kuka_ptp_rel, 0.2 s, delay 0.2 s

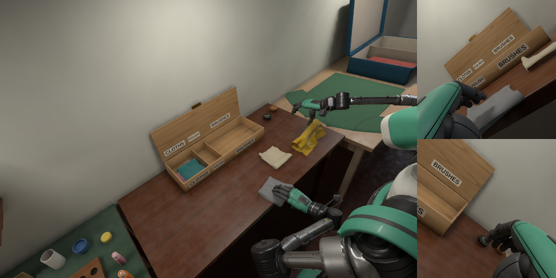R joints 80 79 -74 118 44 -50 54, 566 -303 985, 32 1 -95, 95 1 32, 79, tips 15 0 125, 21 94 125, 3 94 125, -13 94 121, -28 96 107. L joints 58 31 -111 121 -35 -102 107, 401 35 799, 64 3 -77, -76 -5 -64, 96, tips 15 11 123, 21 -103 125, 4 -105 125, -13 -106 122, -28 -103 103. Torso joints 237. Base. Camera 106 564 1692, 65 -40 -65, -63 -76 -15

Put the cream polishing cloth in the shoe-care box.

L: PTP_REL {A1 0.50, A2 -0.10, A3 1.35, A4 -1.73, A5 1.14, A6 2.15, A7 -0.05}
L: SET_middle({middle_x 0.0, middle_y 1.1, middle_z 0.1})
L: SET_ring({ring_x 0.1, ring_y 1.0, ring_z 0.0})
